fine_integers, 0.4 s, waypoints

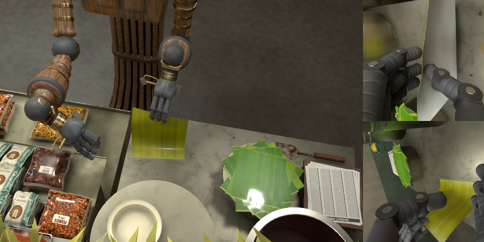R 695 56 1198, 15 83 -54, -9 -53 -84, 39, tips 0 17 124, 23 74 147, 0 74 147, -23 74 147. L 511 218 1136, 64 -8 -76, -75 10 -65, 0, tips 0 9 144, 23 -11 147, 0 -8 146, -23 -11 147. Camera 1224 319 2410, -49 -1 -87, -15 99 7
69523,5597,119830,-21355,1798,-1044,3909,0,1685,12403,2303,7363,14674,0,7364,14674,-2303,7364,14674,51144,21806,113622,-17001,19399,-7068,0,0,897,14423,2303,-1125,14682,0,-820,14553,-2303,-1124,14662

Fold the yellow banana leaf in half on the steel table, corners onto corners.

69540,5559,119823,-21349,1790,-1033,3971,0,1677,12348,2303,7360,14675,0,7360,14675,-2303,7360,14675,56586,21182,116774,-17273,20729,-6114,0,0,474,14266,2303,-1111,14678,0,-475,14461,-2303,-1084,14658
